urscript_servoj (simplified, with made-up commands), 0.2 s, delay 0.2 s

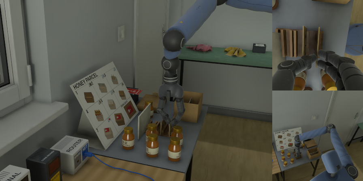R joints 98 10 -117 95 -65 9 -10, 713 72 76, -7 -1 -100, -99 -9 7, 0, tips 0 -13 176, 15 9 178, -15 9 178. Torso joints 727. Base. Camera 349 1289 661, 38 -86 -33, -91 -41 2
servoj([1.7166, 0.1695, -2.0380, 1.6628, -1.1393, 0.1656, -0.1791])
rq_move(255)
set_thumb([0.000, -0.013, 0.176])
set_index([0.015, 0.009, 0.178])
set_middle([-0.015, 0.009, 0.178])
set_torso([0.727])
set_base([0.000, 0.000, 0.0000])

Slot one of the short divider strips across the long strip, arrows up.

servoj([1.7201, 0.1703, -2.0357, 1.6645, -1.1419, 0.1684, -0.1784])
rq_move(254)
set_thumb([0.000, -0.002, 0.171])
set_index([0.015, 0.001, 0.174])
set_middle([-0.015, 0.002, 0.175])
set_base([0.000, 0.000, -0.0003])
